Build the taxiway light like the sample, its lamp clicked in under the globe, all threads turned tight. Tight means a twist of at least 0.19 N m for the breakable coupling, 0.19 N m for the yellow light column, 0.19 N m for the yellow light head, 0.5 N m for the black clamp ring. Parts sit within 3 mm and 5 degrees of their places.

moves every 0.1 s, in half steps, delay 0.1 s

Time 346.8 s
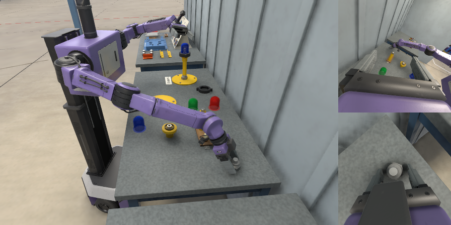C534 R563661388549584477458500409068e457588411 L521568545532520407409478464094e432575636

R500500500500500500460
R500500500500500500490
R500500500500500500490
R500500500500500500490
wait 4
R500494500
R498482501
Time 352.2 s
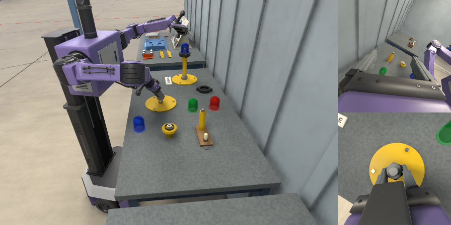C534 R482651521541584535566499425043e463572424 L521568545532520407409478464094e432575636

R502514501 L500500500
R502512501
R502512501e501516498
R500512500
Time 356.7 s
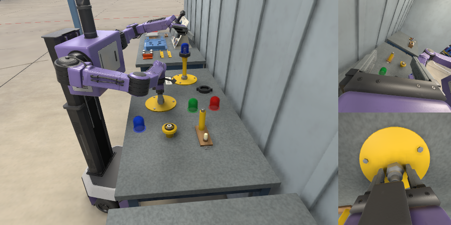C534 R482659521500600500486500599062e464591440 L521568545532520407409478464094e432575636

R500500500500414500500
R500500500500454500500
hold
R498500499500498500460
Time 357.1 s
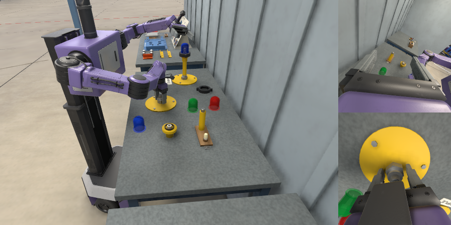C534 R482660521500600500434500576062e464594440 L521568545532520407409478464094e432575636

R500500500500502500460
R501500498500502500460
R500500500500500500490
R500500500500500500490e497510497
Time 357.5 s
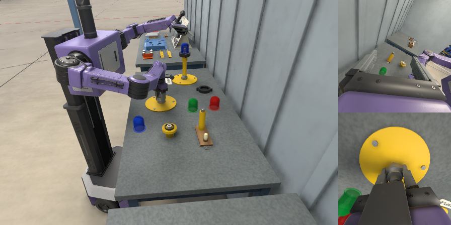C534 R482660521500600500434500575043e464593440 L521568545532520407409478464094e432575636

R500500500500500500490e497510497
Re499504498
hold
hold
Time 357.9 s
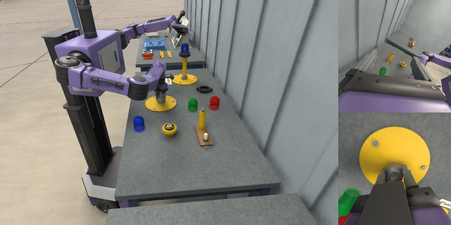C534 R482660521500600500434500575043e463595440 L521568545532520407409478464094e432575636

hold
hold
hold
R500500500500544500500e502492501
R500500500500588500500
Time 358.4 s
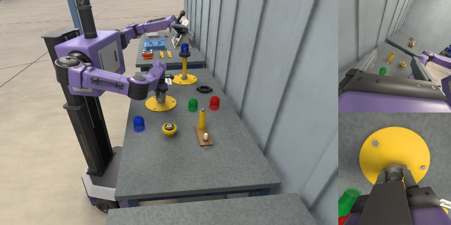C534 R482660521500600500434500575043e464594440 L521568545532520407409478464094e432575636

R500500500500624500500e506476502
R500500500500630500500
R500500500500632500500e504476499
R500500500500632500500
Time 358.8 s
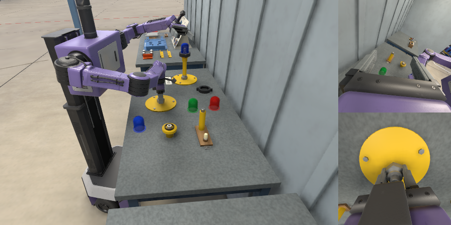C534 R482660521500600500498500600043e465591440 L521568545532520407409478464094e432575636

R500500500501634498500e504474501
R500500500501632498500
R501500498500632500500e503476503
R501500498500632500500
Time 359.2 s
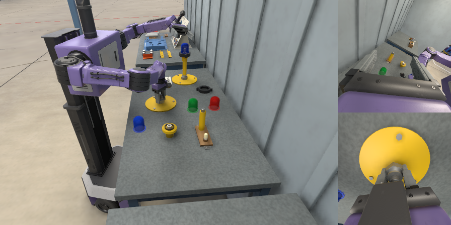C534 R482660521500600500570500571043e465586441 L521568545532520407409478464094e432575636

R501500498500632500500e503472505
R501500498500632500500
R501500498500632500500e502468509
R501500498500634500500
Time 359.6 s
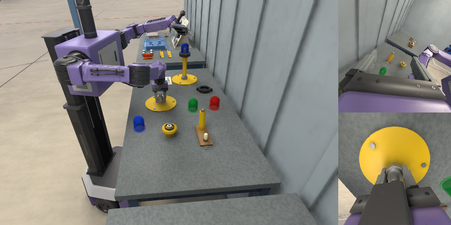C534 R482660521500600500600500500043e466580442 L521568545532520407409478464094e432575636

R501500498500634500500e500468515
R501500498500632500500
R501500498500632500500e499468512
R501500498500632500500
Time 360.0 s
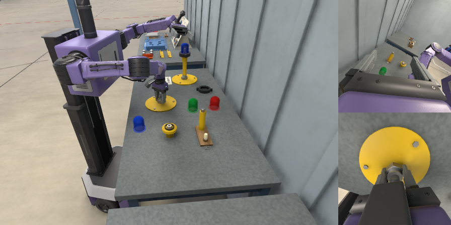C534 R482660521500600500570500429043e466574444 L521568545532520407409478464094e432575636

R501500498500632500500e497466518
R501500498500632500500
R501500498500632500500e494462521
R500500500500632500500
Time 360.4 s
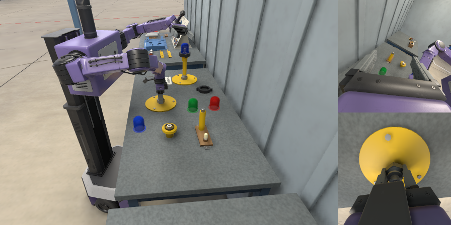C534 R482660521500600500498500400043e466567447 L521568545532520407409478464094e432575636

R500500500500632500500e491462527
R500500500500626500500
R500500500500592500500
R500500500500552500519e495486511
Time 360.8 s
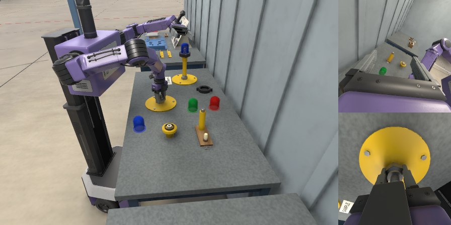C534 R482660521500600500429500430043e464560452 L521568545532520407409478464094e432575636

R500500500500520500500
hold
hold
hold
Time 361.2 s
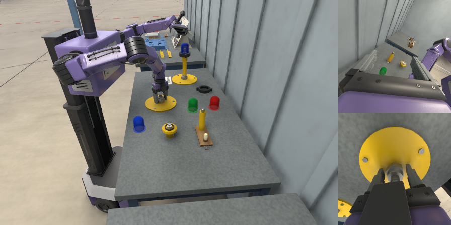C534 R482660521500600500419500442062e464558454 L521568545532520407409478464094e432575636

hold
R500500500500458500500
R501500498500416500500e509528482
R501500498500382500500
R501500498500374500500e511546472
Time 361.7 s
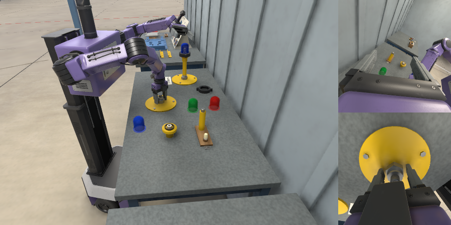C534 R482660521500600500432500426062e464560452 L521568545532520407409478464094e432575636

R498500499500374500500
R500498500500374500500e507542473
R500498500500374500500
R500500500500374500500e505542483
